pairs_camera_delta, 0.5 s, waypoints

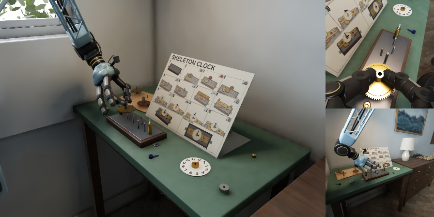R -155 -35 1031, 60 79 -12, -53 29 -80, 8, tips 0 -17 175, 30 95 176, 0 14 177, -30 96 176. Base. Camera 494, 0 -92 -40

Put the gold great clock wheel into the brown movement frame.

position x=+1 y=+16 z=+8 rotation rx=+0.0 ry=+0.0 rz=+0.0 grip=-8 thumb thumb_x=+0 thumb_y=+9 thumb_z=-3 index index_x=+0 index_y=+0 index_z=+0 middle middle_x=+0 middle_y=-16 middle_z=-6 ring ring_x=+0 ring_y=+0 ring_z=+0 | base forward=+0 left=+0 turn_left=+0.0
